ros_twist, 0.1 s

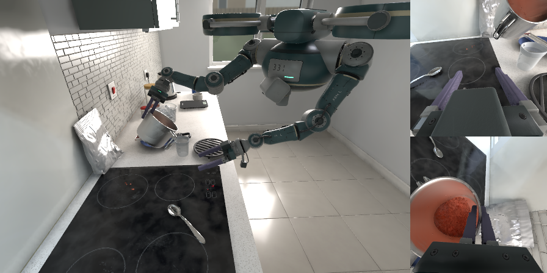R 492 -419 221, 76 19 -62, 59 -59 55, 8. L 428 -153 81, 65 -66 -38, -71 -70 0, 80. Camera 907 330 565, -63 -61 -48, -68 73 -2

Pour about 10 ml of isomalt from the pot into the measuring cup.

right_twist: {linear: {x: -0.059, y: 0.044, z: 0.009}, angular: {x: -0.33, y: -0.37, z: 0.07}}
right_gripper: {position: 0.000}
left_twist: {linear: {x: 0.000, y: 0.000, z: 0.000}, angular: {x: 0.00, y: 0.00, z: 0.00}}
left_gripper: {position: 0.080}
